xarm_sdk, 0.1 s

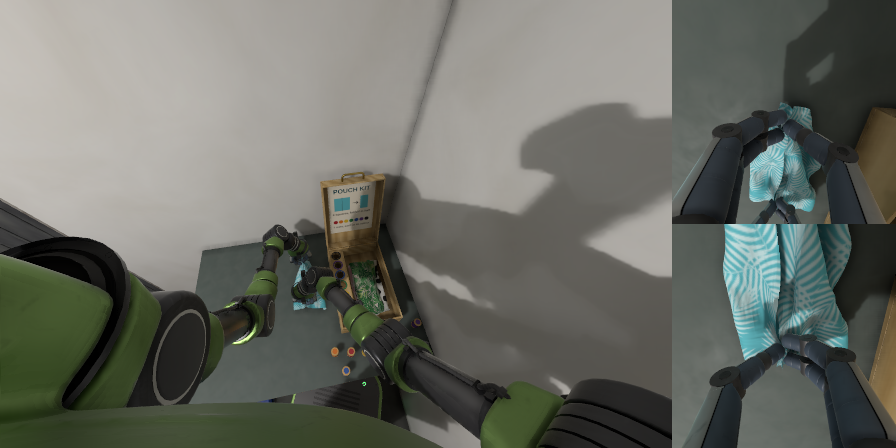R 367 204 34, 0 0 -100, 37 -93 0, 0, tips 0 -8 145, 12 6 145, -12 6 145. L 534 275 50, 0 0 -100, 37 -93 0, 0, tips 0 8 144, 12 -5 144, -12 -6 145. Base. Camera 105 18 1016, 56 12 -82, 22 -98 0
right.set_servo_cartesian([367.4, 204.4, 34.4, -179.9, 0.0, 21.9])
right.set_gripper_position(0)
right.move_thumb(0.0, -7.8, 144.5)
right.move_index(11.5, 6.3, 145.0)
right.move_middle(-11.5, 6.0, 144.9)
left.set_servo_cartesian([533.8, 274.7, 49.5, -179.8, 0.2, 22.0])
left.set_gripper_position(0)
left.move_thumb(0.0, 7.9, 144.5)
left.move_index(11.5, -5.4, 144.5)
left.move_middle(-11.5, -5.9, 144.6)
base.move(0.0, 0.0, 0.0)

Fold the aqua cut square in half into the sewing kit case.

right.set_servo_cartesian([367.4, 205.1, 46.6, -179.9, 0.0, 21.9])
right.move_thumb(0.0, -5.9, 143.8)
right.move_index(11.5, 4.7, 144.4)
right.move_middle(-11.5, 4.4, 144.2)
left.set_servo_cartesian([533.0, 274.2, 54.5, -179.8, 0.2, 22.0])
left.move_thumb(0.0, 6.4, 143.8)
left.move_index(11.5, -4.1, 143.6)
left.move_middle(-11.5, -4.4, 143.7)
